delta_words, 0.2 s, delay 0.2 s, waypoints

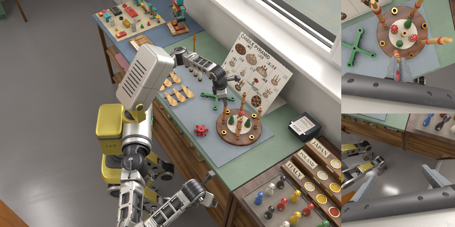R 70 1218 548, 16 94 30, 87 0 -49, 110. L 230 1298 1105, 26 96 -2, -6 0 -100, 8. Base. Camera 1508, -3 78 62, 100 4 0

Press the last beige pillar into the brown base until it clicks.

R right 0 L down 18 away 1 tipaway 0 close 8 B500500500
